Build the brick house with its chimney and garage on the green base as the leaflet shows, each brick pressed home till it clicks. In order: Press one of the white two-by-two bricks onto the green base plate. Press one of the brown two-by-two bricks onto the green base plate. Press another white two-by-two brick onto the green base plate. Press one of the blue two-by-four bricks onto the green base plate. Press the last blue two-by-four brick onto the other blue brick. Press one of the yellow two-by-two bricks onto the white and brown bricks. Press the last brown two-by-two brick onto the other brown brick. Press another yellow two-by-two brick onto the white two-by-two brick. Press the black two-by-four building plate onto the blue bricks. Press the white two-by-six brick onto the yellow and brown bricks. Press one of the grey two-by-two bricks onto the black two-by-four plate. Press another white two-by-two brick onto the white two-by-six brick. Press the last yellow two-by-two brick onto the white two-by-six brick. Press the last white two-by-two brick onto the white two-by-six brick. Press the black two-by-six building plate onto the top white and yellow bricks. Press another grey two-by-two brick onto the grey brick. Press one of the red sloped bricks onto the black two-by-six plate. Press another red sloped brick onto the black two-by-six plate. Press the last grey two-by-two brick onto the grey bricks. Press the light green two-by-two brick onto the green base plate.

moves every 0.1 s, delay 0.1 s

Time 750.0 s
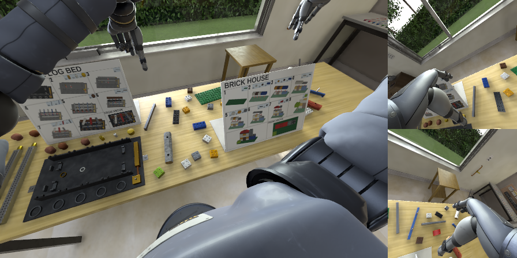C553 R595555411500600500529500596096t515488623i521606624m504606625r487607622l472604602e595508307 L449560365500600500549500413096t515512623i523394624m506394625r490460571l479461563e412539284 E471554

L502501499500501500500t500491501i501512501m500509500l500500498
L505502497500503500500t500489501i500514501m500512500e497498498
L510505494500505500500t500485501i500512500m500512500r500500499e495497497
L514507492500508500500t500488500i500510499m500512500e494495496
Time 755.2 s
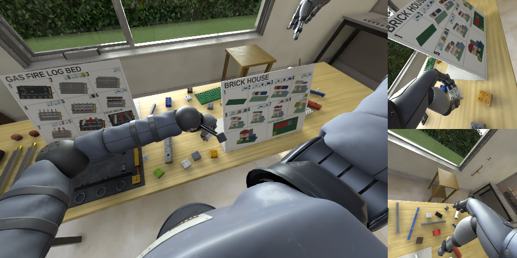C553 R595555411500600500529500596096t515488623i521606624m504606625r487607622l472604602e595509307 L508623330500600500441500419025t515473624i524433625m508433625r490458557l478459551e418580284 E471554

L489486463e479498493
L490489464e483497494
L491493469
L493497475
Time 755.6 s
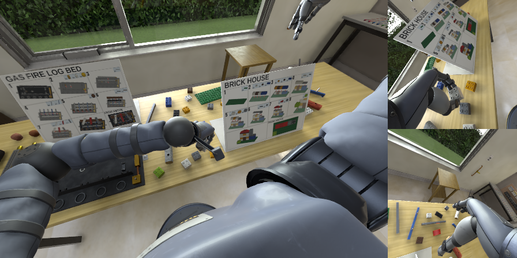C553 R595555411500600500529500596096t515488623i521606624m504606625r487607622l472604602e595509307 L504617314500600501441500419025t515473624i524433625m508433625r490458556l478458551e410578281 E471554

L496502485
L498506493
hold
hold
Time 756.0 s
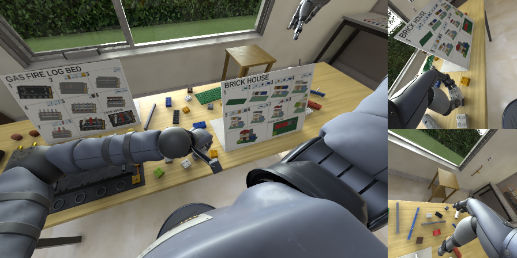C553 R595555411500600500529500596096t515488623i521606624m504606625r487607622l472604602e595508307 L502619309500600500441500419025t515473624i524433625m508433625r490458556l478458551e407579279 E471554

L500500500500501499500
hold
hold
hold
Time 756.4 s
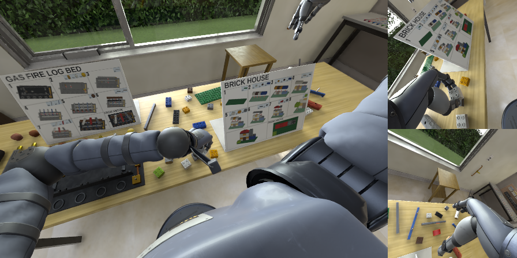C553 R595555411500600500529500596096t515488623i521606624m504606625r487607622l472604602e595508307 L502619309501600500441501420025t515473624i524433625m508433625r490458556l478458551e407579279 E471554

R500496500e499495499 L500497500e501496501
R500490500e499489499 L500490499e501490501
R500483499e500483499 L500483499e501484500
R500478499e500480499 L500478499e501480501
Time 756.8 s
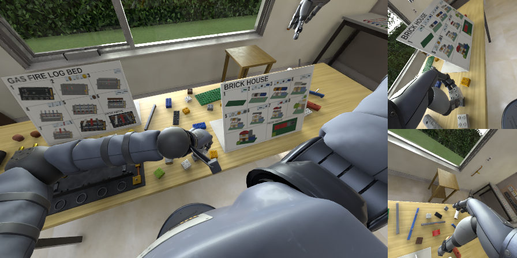C553 R595555411500600500529500596096t515488623i521606624m504606625r487607622l472604602e595509307 L502618309501600500441500420025t515473624i524433625m508433625r490458556l478458551e407580279 E471554

R500475500e499479500 L500475500e501478501
R500476500e500479500 L500476500e501478501
R499477500e500478499 L500477500e501478501
R500479500e500479499 L500479500e500479500
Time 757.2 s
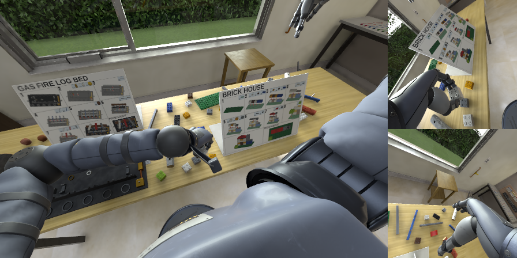C553 R595553411500600500529500596096t515488623i521606624m504606625r487607622l472604602e595509307 L502617309501600500441500420025t515473624i524433625m508433625r490458556l478458551e407580279 E471554

R500480500e500479500 L500480500t506458479r500499500e500479500
R500479499e501479499 L500479500e500479500
R500480499e501479499 L500480500e500479500
R500480500e500479499 L500480500e500479500
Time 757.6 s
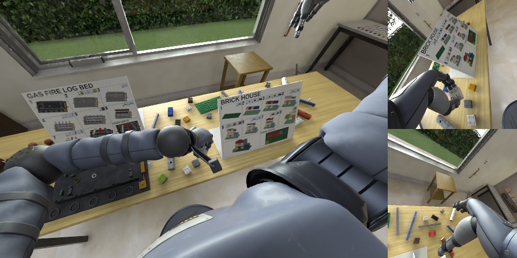C553 R595553411500600500529500596096t515488623i521606624m504606625r487607622l472604602e595509307 L502617309501600500441500420025t516473624i524433625m508433625r490457556l478458551e407580279 E471554

R500479500e500479500 L499479500e500479500
R499478500e500479500 L499478500e500479500
R499480500e500479499 L500481499e500480500
R500486500e501480499 L500486499e500483499
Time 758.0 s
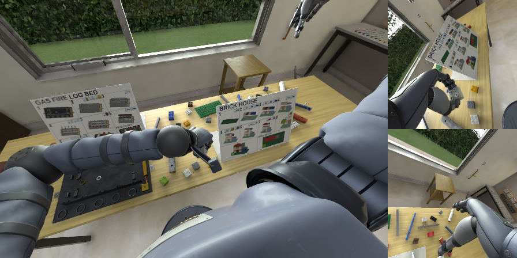C553 R595554411500600500529500596096t515488623i521606624m504606625r487607622l472604602e595509307 L502617309501600500441500420025t516473624i524433625m508433625r490457556l478458551e407579279 E471554

R500493500e501488499 L500493500e500490499
R500498500e501497499
L500500500
hold
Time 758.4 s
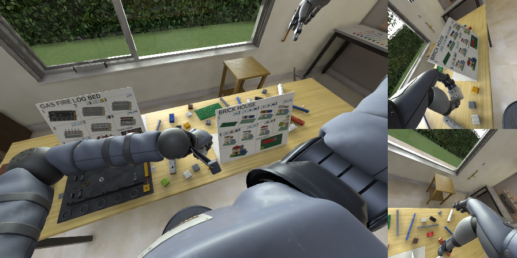C553 R595556411500600500529500596096t515488623i521606624m504606625r487607622l472604602e595508307 L502619309501600500441500420025t516473624i524433625m508433625r490457556l478458551e407579279 E471554

hold
hold
B500500498
Li497523492 B500500492
B500500484
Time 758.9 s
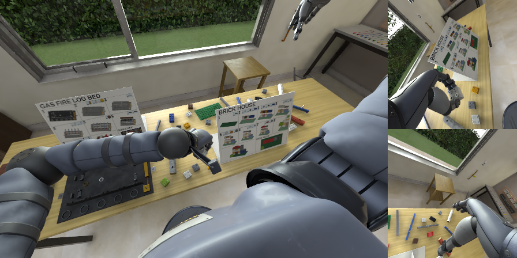C553 R595555411500600500529500596096t515488623i521606624m504606625r487607622l472604602e595508307 L502619309501600500441500420025t516473624i524433625m508433625r490457556l478458551e407579279 E471554

B500500476
R502499499 B500500469
R502499498 B500500462
Lt506459480m497522490 B500500455
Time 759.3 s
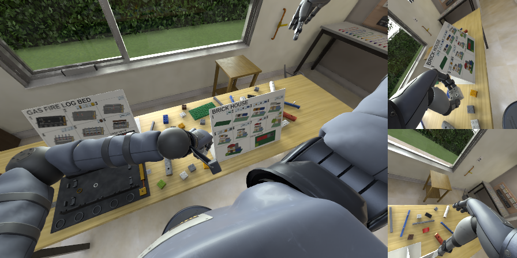C553 R595555411500600500529500596096t515488623i521606624m504606625r487607622l472604602e595508307 L502619309501600500441500420025t516473624i523433625m508433625r490457556l478458551e407579279 E471554

R501500499 B500500449
B500500443
Lm501519491 B500500438
L501499499t503458479 B500500433
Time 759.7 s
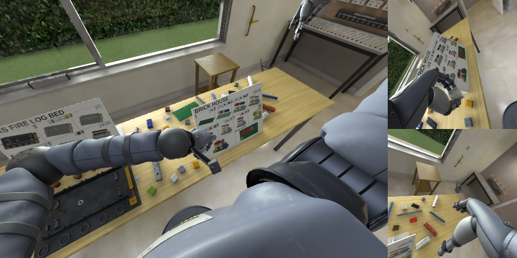C553 R595555410500600500529500596096t515488623i521606624m504606625r487607622l472604602e598508304 L502619309501600500441500420025t518473624i522432625m504434625r490457556l478458551e408579281 E471554

B500500429
R501499499 Lt501459479 B500500425
B500500423
L501500500 B500500420
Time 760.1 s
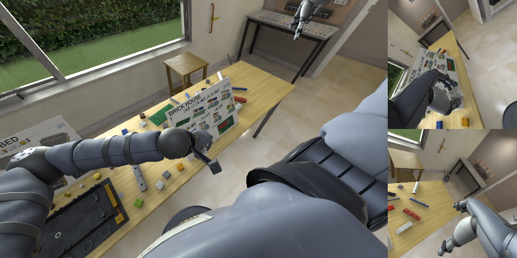C553 R595555410500600500529500596096t515488623i521606624m504606625r487607622l472604602e598508304 L502619309501600500441500420025t518473624i523432625m506434625r490457556l478458551e409579282 E471554

R500500499 B500500418
Lt502458479i498524491m499521491 B500500417
B500500418
B500500418
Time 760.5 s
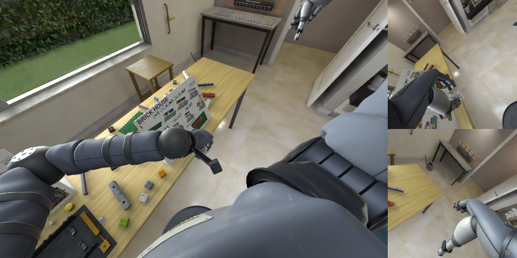C553 R595555410500600500529500596096t515488623i521606624m504606625r487607622l472604602e596508307 L502619309501600500441500420025t517473624i523432625m505433625r490457556l478458551e407579279 E471554

B500500420
B500500422
B500500424
B500500428
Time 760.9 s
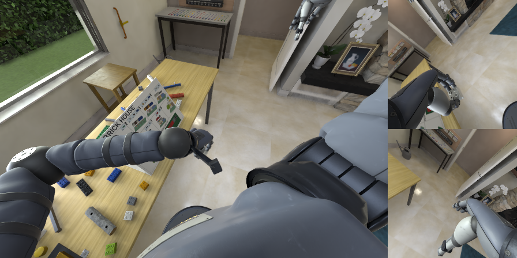C553 R595555410500600500529500596096t515488623i521606624m504606625r487607622l472604602e596509307 L502619309501600500441500420025t515473624i523432625m504433625r490457556l478458551e407579279 E471554

Lt503459480 B500500432
B500500437
R498499500 B500500442
B500500449
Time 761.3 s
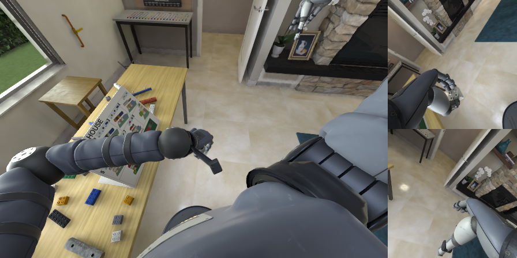C553 R595555410500600500529500596096t515488623i521606624m504606625r487607622l472604602e595509307 L502619309501600500441500420025t515473624i523432625m504433625r490457556l478458551e407579279 E471554

L498500500 B500500455
B500500461
R498499500 B500500468
B500500476
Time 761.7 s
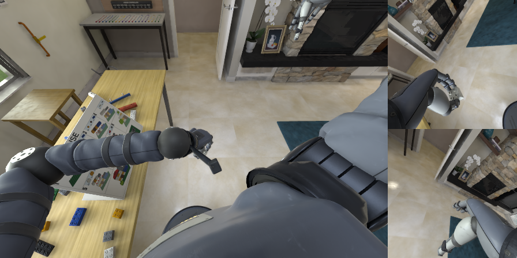C553 R595555411500600500529500596096t515488623i521606624m504606625r487607622l472604602e595508307 L502619309501600500441500420025t515473624i523432625m504433625r490457556l478458551e407579279 E471554

Lt502459480m502521490 B500500483
R497500500 B500500491
B502500497
R499499500 Lt505460481i497522492 B508500500
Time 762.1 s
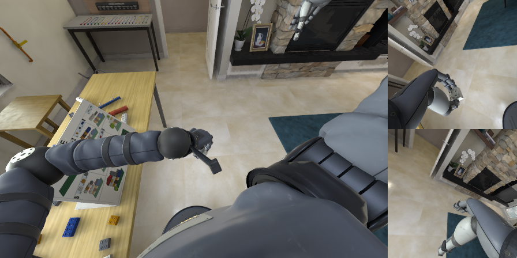C553 R594555411500600500529500596096t515488623i521606624m504606625r487607622l472604602e595508307 L502619309501600500441500420025t511472623i524434625m508432625r490457556l478458551e406579279 E471554

L498500500 B519500501
Lt510461483i497520493 B529500501
R497502505500500499500 B539500500
B547500500
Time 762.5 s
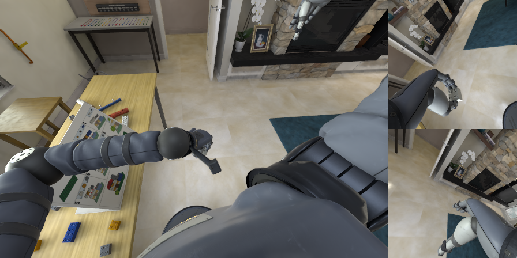C553 R595555411500600500529500596096t515488623i521606624m504606625r487607622l472604602e595508309 L502619309500600501441501420024t509472623i524434625m508431625r490457556l478458551e406579280 E471554

Lt510462483i497519493m497522490 B554500500
B559500499
Lt510463483i497518493 B564500499
Lt508462483i497519493m498521491 B566500499
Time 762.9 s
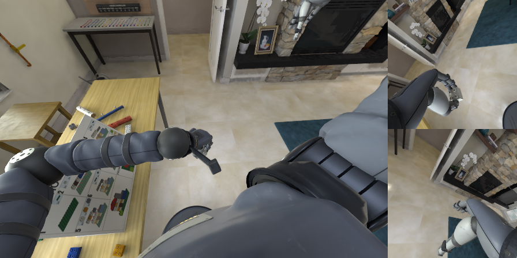C553 R595555411500600500529500596096t515488623i521606624m504606625r487607622l472604602e595508307 L502619309501600500441501420025t512473624i524434625m507432625r490457556l478458551e406579279 E471554

B567500500
L500500500t506459481i497521492 B566500500
B563500500
B559500499
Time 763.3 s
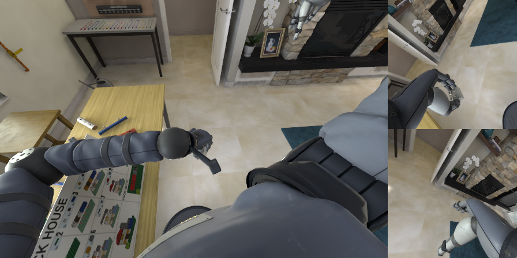C553 R595555411500600500529500596096t515488623i521606624m504606625r487607622l472604602e595508307 L502619309501600500441500420025t515474624i523433625m506433625r490457556l478458551e407579278 E471554

B554500499
B547500499
B538500500
B528500500
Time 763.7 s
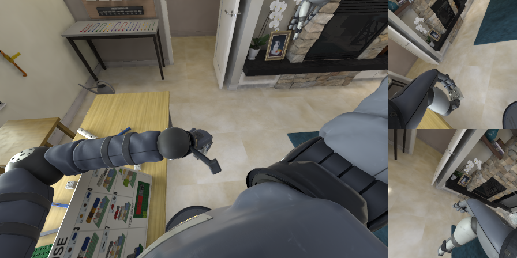C554 R595555411501600500529500596096t515488623i521606624m504606625r487607622l472604602e595508308 L502619308501600500441500420025t515473624i522433625m505434625r490457556l478458551e406579280 E471554

B518500500
B509500500
B502500504
B499500514
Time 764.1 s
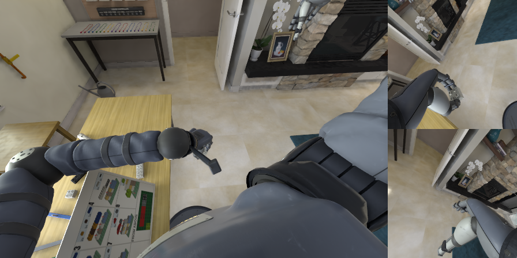C553 R595555411501600500529500596096t515488623i521606624m504606625r487607622l472604602e595508306 L502619308501600500441500420025t515473624i522433625m505434625r490457556l478458551e407579278 E471554

B499500526
R497500501 L498500501500499500500 B500500537
Lt504459481i498522492 B500500547
R496500501 B500500556
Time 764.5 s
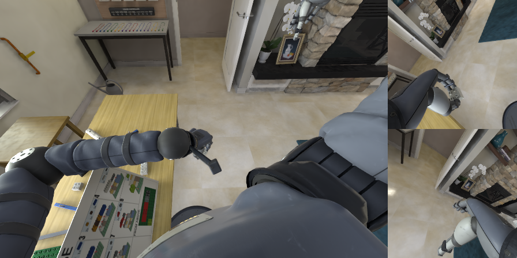C553 R594555411500600500529500596096t515488623i521606624m504606625r487607622l472604602e595508307 L502619309500600500441500419025t515473624i522433625m505434625r490457556l478458551e406579279 E471554

B500500563
R499499499 L499499498 B500500568
B500500573
B500500576
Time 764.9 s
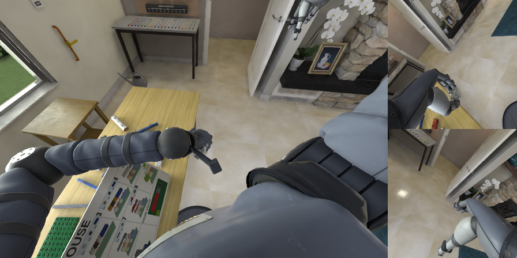C553 R594555411500600500529500596096t515488623i521606624m504606625r487607622l472604602e595508307 L502619309500600500441500419025t515473624i522433625m505434625r490457556l478458551e406579279 E471554

R498499500 B500500578
B500500577
B500500575
B500500571
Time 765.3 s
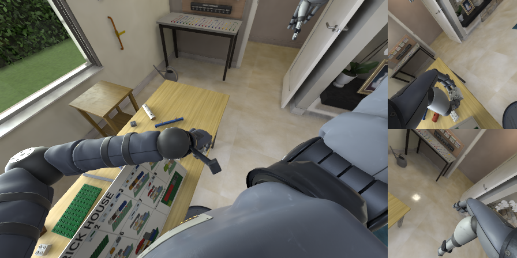C553 R594555411500600500529500596096t515488623i521606624m504606625r487607622l472604602e595508307 L502619309501600500441500419025t515473624i522433625m505434625r490457556l478458551e407579279 E471554

R501500499 B500500565
B500500557
B500500549
R502500499 B500500540
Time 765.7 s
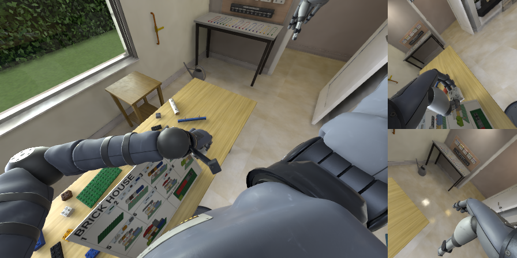C553 R594555411501600500529500596096t515488623i521606624m504606625r487607622l472604602e595508307 L502619309501600500441500419025t515473624i522433625m505434625r490457556l478458551e407579279 E471554

B500500530
R502499499 L501500500 B500500518
B500500507
R502500499 L502500499
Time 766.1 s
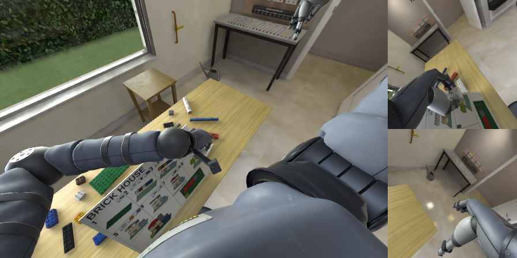C553 R594555411501600500529500596096t515488623i521606624m504606625r487607622l472604602e595508307 L502619309501600500441500419025t515473624i522433625m505434625r490457556l478458551e407579279 E471554

hold
hold
hold
hold
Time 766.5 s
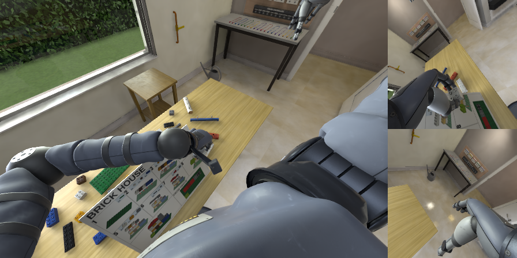C553 R594555411500600500529500596096t515488623i521606624m504606625r487607622l472604602e595508307 L502619309500600500441500419025t515473624i522433625m505434625r490457556l478458551e407579279 E471554

E509499
E532498
E564495
E589494
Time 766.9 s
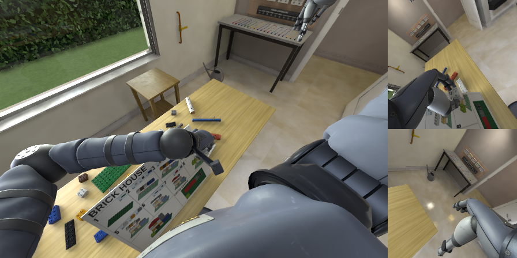C553 R602555406500600500533500594096t515488623i521606624m504606625r487607622l472604602e598508303 L505619308501600500438500422025t515473624i522433625m505434625r490457556l478458551e409579283 E473554

E596493
E582494
E552496
hold
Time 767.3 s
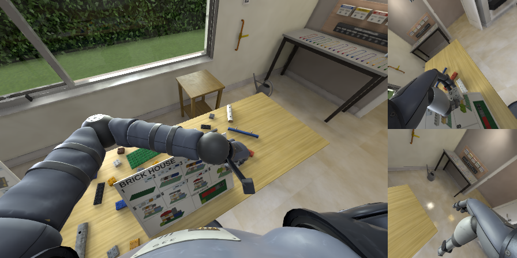C551 R663556348500600500568500573096t515488623i521606624m504606625r487607622l472604602e618509255 L535619297500600500412500453025t515473624i522433625m505434625r490457556l478458551e436580312 E497552

hold
hold
Lt503459481
hold
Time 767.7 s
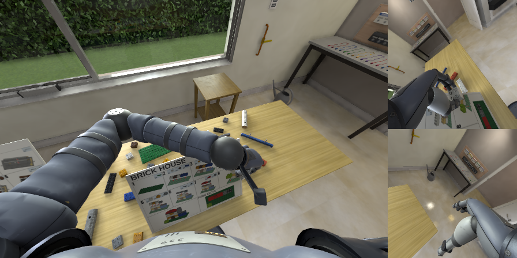C551 R669556339500600500572500569096t515488623i521606624m504606625r487607622l472604602e619509248 L538619295500600500409500458025t515473624i522433625m505434625r490457556l478458551e441580315 E500552

hold
L497497502500498500500
L493493505500496500500
L487488508500494500500
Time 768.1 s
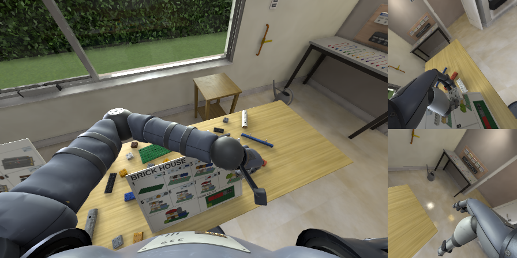C551 R669556339500600500572500569096t515488623i521606624m504606625r487607622l472604602e619509248 L538619295500600500410500457025t513473624i522434625m505433625r490457556l478458551e440580316 E500552

L482484512500492500500
L477478516500489500500
L472474519500486500500t506460482i499521492
L469471521500484500500
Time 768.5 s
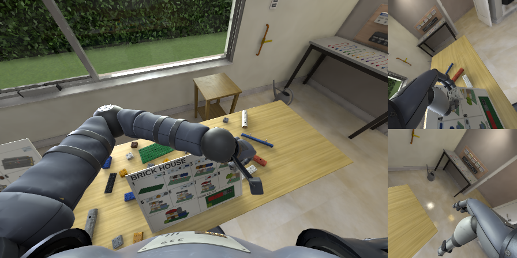C551 R669556339500600500572500569096t515488623i521606624m504606625r487607622l472604602e619509248 L529610301501600500417501444025t513473624i522434625m505433625r490457556l478458551e432575317 E500552

L467469523500483500500
L466468523500483501500
L466468523500483501500e476477500
L466468523500483501500t506461483i497519493m499520491e475476499
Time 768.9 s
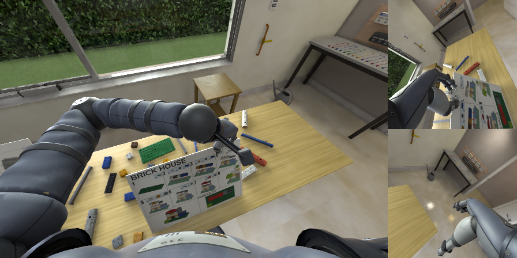C551 R669556339500600500572500569096t515488623i521606624m504606625r487607622l472604602e619509248 L516599310501600500432501427025t513473624i525434625m506433625r490457556l478458551e424570317 E500552

L466469524500483501500
L465473524500483500500
L463481523500483500500
L461497521500483501500
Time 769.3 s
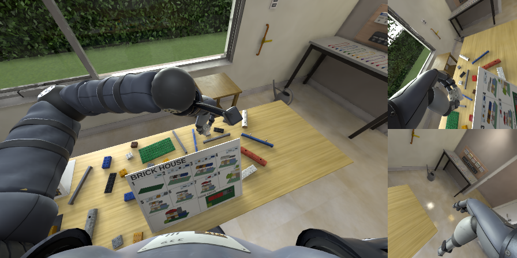C551 R669556339500600500572500569096t515488623i521606624m504606625r487607622l472604602e619509248 L499584322501600500456501410025t514474624i525434625m505433625r490457556l478458551e410560314 E500552

L460513518500483501500
L463527514500485500500
L466536511500488500500
L467540510500489501500
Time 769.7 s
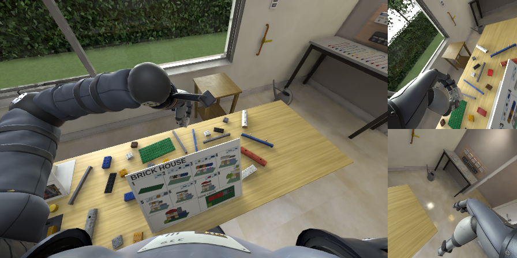C551 R669556339500600500572500569096t515488623i521606624m504606625r487607622l472604602e619509248 L484589329501600500477500403025t514474624i525434625m505433625r490457556l478458551e400563309 E500552

L468540510500489501500e474517479
L468540509500488500500e476515478
L468540509500488500500
L468540509500489500500t507461483i496520493m500519491
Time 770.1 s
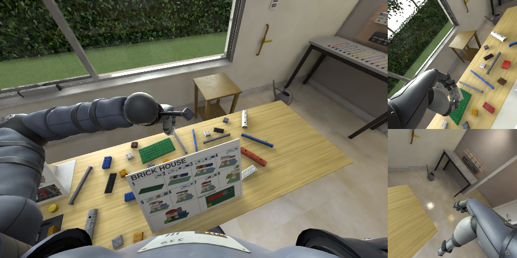C551 R669556339500600500572500569096t515488623i521606624m504606625r487607622l472604602e619509248 L470607333500600500494500400025t514474624i525434625m505433625r490457556l478458551e388572300 E500552

L468539510501489500500
L468540510501489501500
L468540509500488500500
L468540509500488500500t505460482i498521492m499519491e488508482
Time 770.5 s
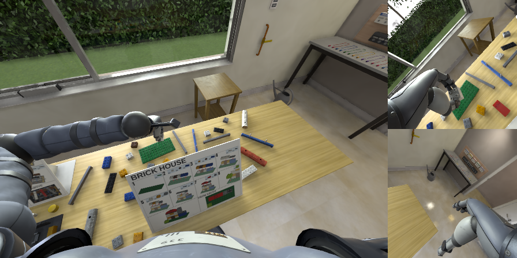C551 R669556339500600500572500569096t515488623i521606624m504606625r487607622l472604602e619509248 L456625337500600500511500401025t515474624i523433625m506434625r490457556l478458551e380579290 E500552

L468539509500489500500e491506485
L468539509500489500500e493508486
L468540509500489500500e495509487
L470538509500489500500
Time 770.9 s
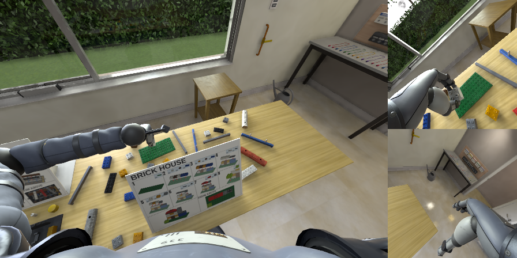C551 R669556339500600500572500569096t515488623i521606624m504606625r487607622l472604602e619509248 L441642341500600500528500404025t515474624i524434625m506434625r490457556l478458551e375582283 E500552

L472535508501490500500
L477530507501492501500
L481525506500493501500
L488520504500495500500
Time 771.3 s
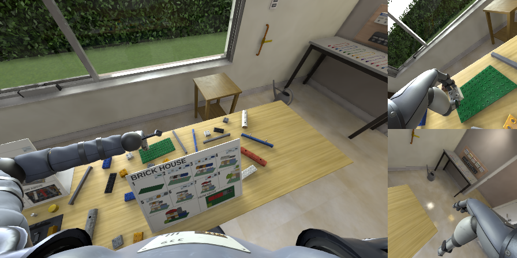C551 R669556339500600500572500569096t515488623i521606624m504606625r487607622l472604602e619509248 L429658345500600500542500409025t515474624i524434625m506434625r490457556l478458551e375587279 E500552

L493515502500497500500
L496510501
L499506500
L500504500
